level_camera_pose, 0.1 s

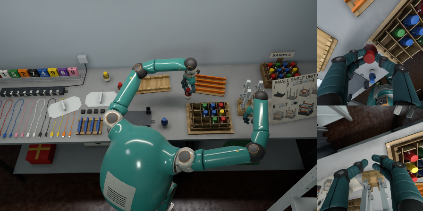R 463 1400 834, 0 100 -1, -96 1 28, 8, tips 0 -13 145, 12 11 146, -12 12 146. L 116 1369 1057, -1 100 0, 61 1 -79, 17, tips 0 18 145, 12 -17 146, -12 -16 146. Base. Camera 1551, -4 82 57, 100 5 0
R616850459500600499404501528008t500500500i500500500m500500500 L529842514499600500561501421017t500500500i500500500m500500500 B500500500

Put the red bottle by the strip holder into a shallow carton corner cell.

Rt500501500i500499500m500499500 L538843506500600500567500426002t500490496i500509497m500508497
